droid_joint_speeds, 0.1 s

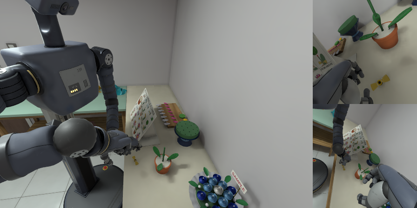R joints 87 62 -85 112 115 -65 -45, 440 -180 404, 0 1 -100, 0 100 1, 17, tips 15 24 124, 16 69 125, 6 43 74, -10 40 66, -21 39 60. L joints -3 10 -52 100 -33 -99 101, 331 95 50, 0 0 -100, -62 -78 0, 18, tips 17 -24 107, 17 -70 107, 7 -43 75, -10 -40 66, -21 -39 60. Torso joints 869. Base. Camera 664 -408 802, -30 79 -53, 92 38 5

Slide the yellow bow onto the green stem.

[0.00, 0.00, 0.00, 0.00, 0.00, 0.00, -0.01, 0.82, 0.000, 0.000, 0.000, 0.000, 0.000, 0.000, 0.000, 0.000, 0.000, 0.000, 0.000, 0.000, 0.000, 0.000, 0.000, 0.00, -0.06, 0.01, -0.39, -0.02, 0.29, 0.17, 0.82, 0.000, 0.000, 0.000, 0.000, 0.000, 0.000, 0.000, 0.000, 0.000, 0.000, 0.000, 0.000, 0.000, 0.000, 0.000, 0.000, 0.000, 0.000, 0.00]
